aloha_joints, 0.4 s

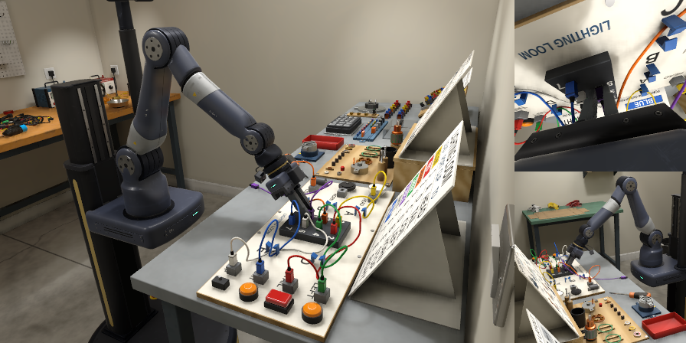R joints -1 32 95 -1 18 2, 607 12 55, 59 1 -81, 0 100 2, 14. Torso joints 440. Base. Camera 924 -781 511, -46 81 -37, 88 48 -6
[-0.023, 0.552, 1.659, -0.011, 0.306, 0.043, 0.12, 0.440, 0.000, 0.000, 0.000]

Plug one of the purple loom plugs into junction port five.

[-0.024, 0.570, 1.654, -0.017, 0.301, 0.049, 0.00, 0.439, 0.000, 0.000, 0.000]
